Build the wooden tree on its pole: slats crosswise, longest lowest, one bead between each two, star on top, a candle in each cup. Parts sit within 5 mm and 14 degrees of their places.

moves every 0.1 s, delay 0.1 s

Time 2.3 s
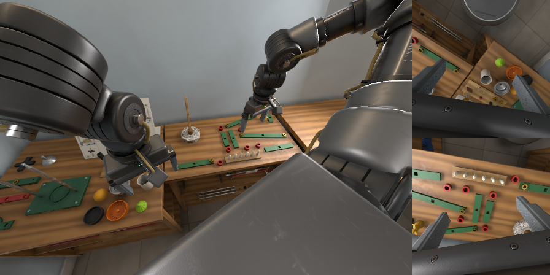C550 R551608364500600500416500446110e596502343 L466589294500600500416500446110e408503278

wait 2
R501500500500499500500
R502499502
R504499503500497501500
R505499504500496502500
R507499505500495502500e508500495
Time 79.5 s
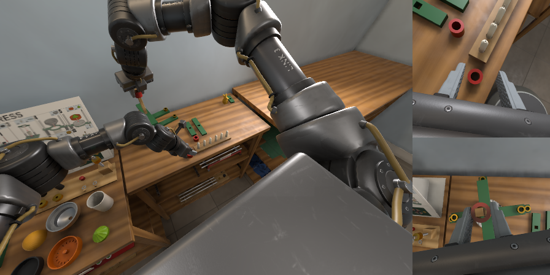C550 R429586383462584539572500569029e514517356 L482636351539584538569500428052e404568291

R501545500
R501534501
R500523501
R501510501
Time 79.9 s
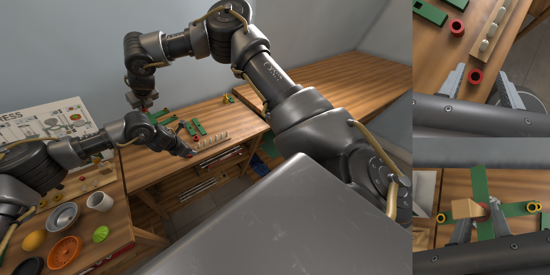C550 R429602383462584539572500569029e513526358 L482636351539584538569500428052e404568291

R501504501
hold
hold
R500500500
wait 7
R500500500500500500514
hold
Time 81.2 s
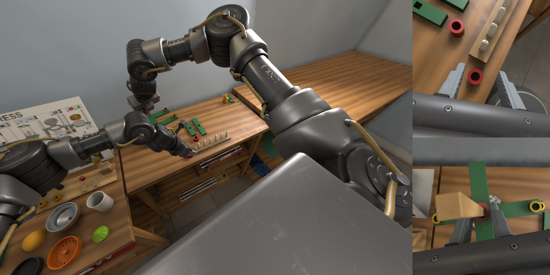C550 R429603383462584539572500569029e513527359 L482636351539584538569500428052e404568291

hold
hold
R502498499
R508490495
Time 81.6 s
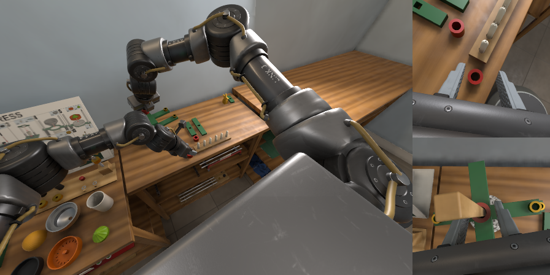C550 R429604383462584539572500569043e513527359 L482636351539584538569500428052e404568291

R518484493501501501500
R534487496502503502500
R547496504503505502500
R555506518504507503500
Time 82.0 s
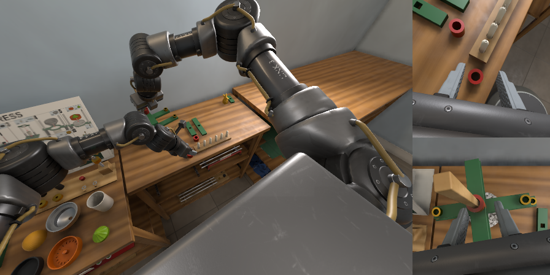C550 R438599382462582542574500567043e524523362 L482636351539584538569500428052e404568291

R555513530505508504500
R552517538505509504500e547513513
R550520541505510504500
R548524539505509504500
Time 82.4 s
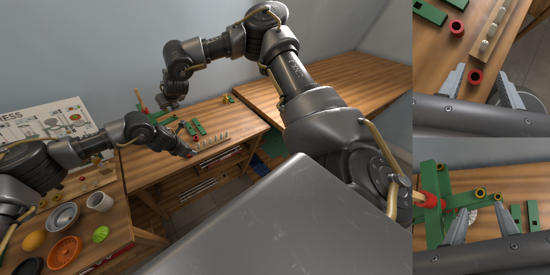C550 R459604393463577551581500559043e543528367 L482636351539584538569500428052e404568291

R548531533505508503500
R546539522505507502500
R543545511504506502500e534530503
R537550497503504502500
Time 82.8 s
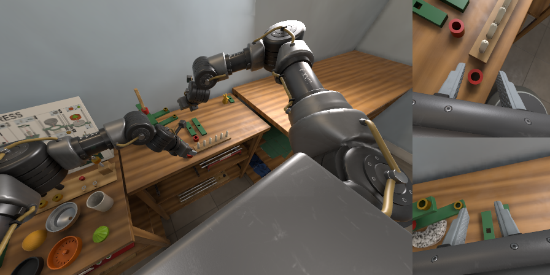C550 R478617405466572560587500549043e559540370 L482636351539584538569500428052e404568291

R531547489
R522539485
R514527488
R506513493
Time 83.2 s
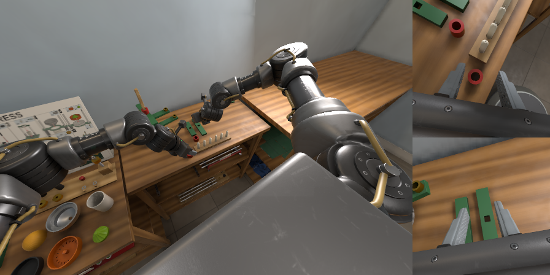C550 R490635401467571563588500547043e566551370 L482636351539584538569500428052e404568291

hold
hold
R500501500
R499508500
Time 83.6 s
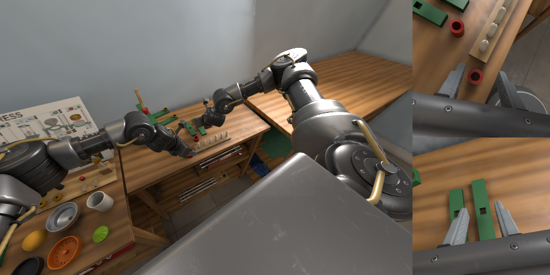C550 R490637400467571562588500547043e567552370 L482636351539584538569500428052e404568291

R499516500
R499521500
R500520500
R500516499
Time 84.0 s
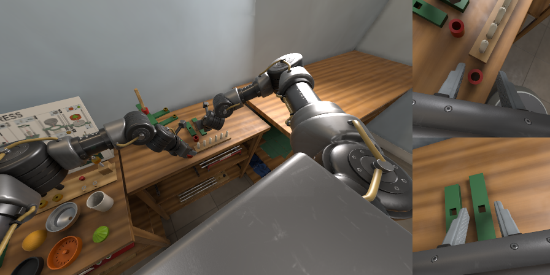C550 R490644400467571562588500547043e566557370 L482636351539584538569500428052e404568291

R500510499500500500475
R499505499
hold
hold
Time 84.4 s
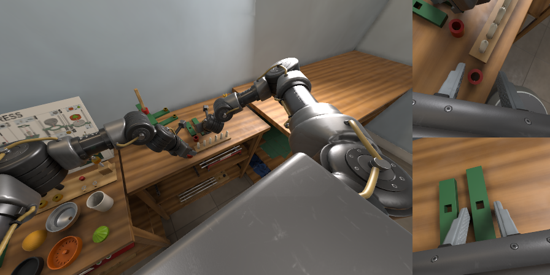C550 R490647400467571562588500547030e566559370 L482636351539584538569500428052e404568291

hold
hold
R500497500
R499487500500499500500
R497474498500495500500
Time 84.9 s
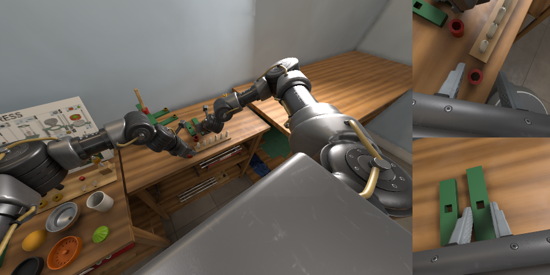C550 R490645400467571562588500548029e566558370 L482636351539584538569500428052e404568291

R492459492500484500500
R487449487500472500500
R482442483500463500500
R480439480500458501500
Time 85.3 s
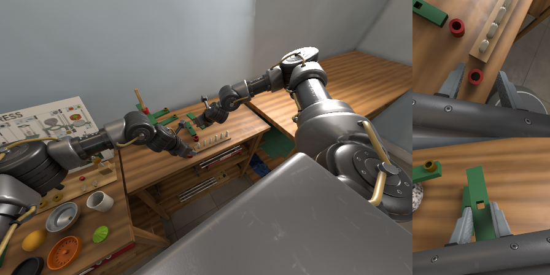C550 R485627396449571549568499573029e578548367 L482636351539584538569500428052e404568291

R479439479500457501500e525470489
R479439479500457500500
R476441480500459500500
R471444482500460500500
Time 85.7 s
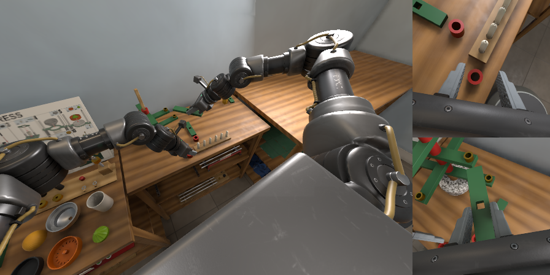C550 R477603388430571513517499598029e584536364 L482636351539584538569500428052e404568291

R464449486499462500500
R457453490499465500500
R452459492500469500500
R449463494500472500500
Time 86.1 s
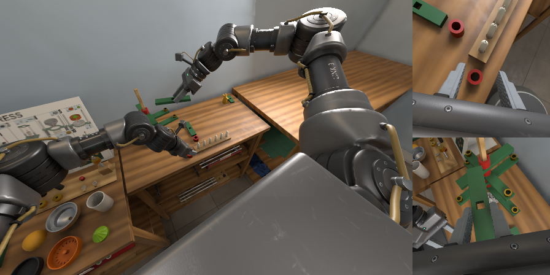C550 R461585383433571478469500595029e565526366 L482636351539584538569500428052e404568291

R449467496500474500500
R452470498500477500500
R462478499500483500500
R474483499500488500500
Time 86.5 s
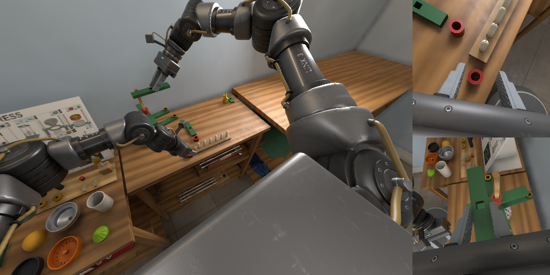C550 R443573382443571458441500581029e535519363 L482636351539584538569500428052e404568291

R487491499500493500500
hold
hold
hold
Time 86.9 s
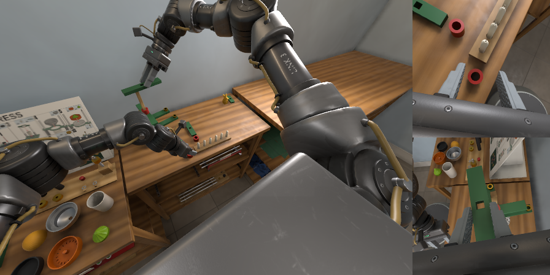C550 R439571382446571455436500577029e528519361 L482636351539584538569500428052e404568291

hold
R491501501
R482503502
R477504503
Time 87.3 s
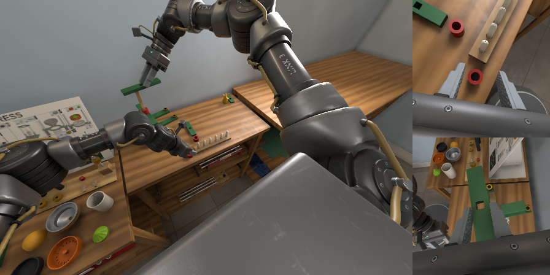C550 R436571383446571455436500577029e523520360 L482636351539584538569500428052e404568291

R479505503
R488505502
R496505500500501501500
R500504500
